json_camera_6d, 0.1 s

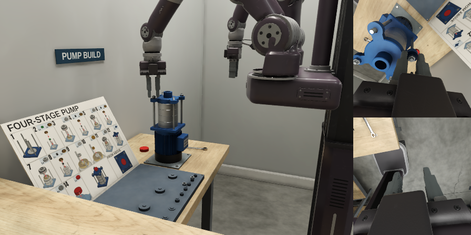R 265 -200 1293, -1 97 26, 37 -24 90, 44. L -87 -90 1048, 1 97 26, -99 4 -12, 20. Base. Camera 1180, 0 -97 -26
{"right": {"position": [0.265, -0.200, 1.293], "rotation": [-0.928, -0.107, 0.356, 0.371, -0.236, 0.898], "gripper": 0.044}, "left": {"position": [-0.087, -0.090, 1.048], "rotation": [0.123, 0.253, -0.960, -0.992, 0.041, -0.117], "gripper": 0.020}, "base": [0.000, 0.000, 0.000]}

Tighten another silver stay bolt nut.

{"right": {"position": [0.265, -0.200, 1.293], "rotation": [-0.929, -0.107, 0.356, 0.371, -0.237, 0.898], "gripper": 0.044}, "left": {"position": [-0.087, -0.089, 1.048], "rotation": [0.102, 0.252, -0.962, -0.995, 0.036, -0.096], "gripper": 0.000}, "base": [0.000, 0.000, 0.000]}
